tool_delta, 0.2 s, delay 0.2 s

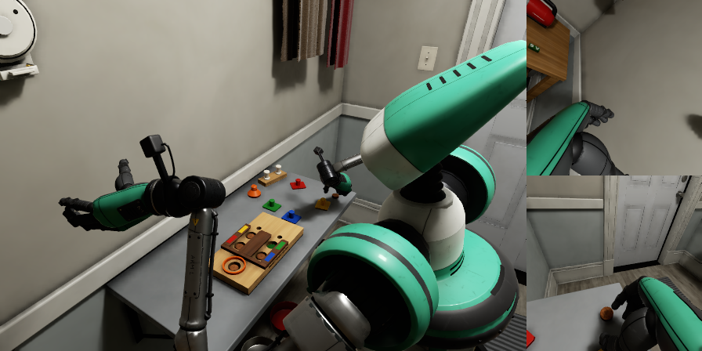R 263 715 1133, -18 85 49, 94 0 34, 23, tips 15 20 125, 15 74 126, 7 43 74, -10 41 66, -21 39 59. L -302 314 523, -66 4 75, 70 -35 63, 96, tips 15 12 123, 21 -106 124, 4 -106 125, -13 -107 122, -28 -104 102. Base. Camera 771, -1 50 87, 100 1 0

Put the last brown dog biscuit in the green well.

R497528522495500507501t500499500i500500500m500500500r500500500l500500500 L500499500 B500500500
